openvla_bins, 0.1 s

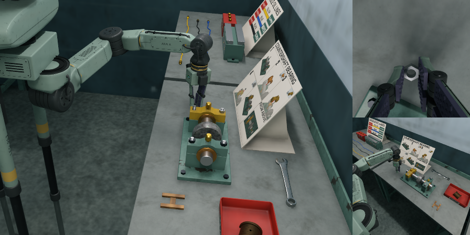R 77 -62 1467, -6 84 54, 90 -19 39, 18. Base. Camera 1651, 6 -84 -55

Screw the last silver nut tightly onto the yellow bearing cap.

128 123 119 131 93 105 0 128 128 128
